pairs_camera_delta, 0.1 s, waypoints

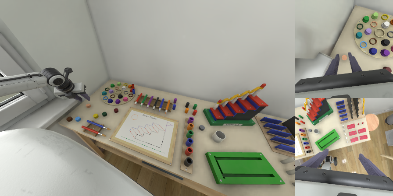R 492 162 75, 12 63 77, 72 47 -50, 128. L -417 7 653, -9 37 93, 98 -14 15, 38. Base. Head 29 43. Camera 1277, 0 -73 -68

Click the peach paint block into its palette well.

R: position x=+0 y=+0 z=+0 rotation rx=-0.3 ry=-0.6 rz=-0.2 | L: position x=+0 y=+3 z=+3 | base forward=+0 left=+0 turn_left=+0.0 | head pan=-0.1 tilt=+0.0
